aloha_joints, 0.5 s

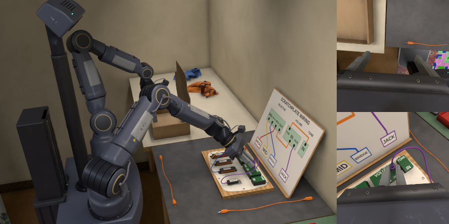R joints -50 76 -38 72 -38 35 96, 642 -1 89, 61 -36 -71, -51 -86 0, 12. L joints 2 -8 -21 126 -25 52 -11, 289 360 198, 8 0 -100, 0 -100 0, 110. Torso joints 576. Base. Camera 160 -1200 975, 11 89 -44, 98 -17 -8
[0.039, -0.139, -0.368, 2.192, -0.430, 0.901, -0.187, 1.00, -0.875, 1.331, -0.655, 1.254, -0.655, 0.614, 1.674, 0.11, 0.576, 0.000, 0.000, 0.000]

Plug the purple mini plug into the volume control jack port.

[0.039, -0.139, -0.368, 2.192, -0.430, 0.901, -0.187, 1.00, -0.874, 1.342, -0.665, 1.250, -0.662, 0.608, 1.680, 0.00, 0.576, 0.000, 0.000, 0.000]
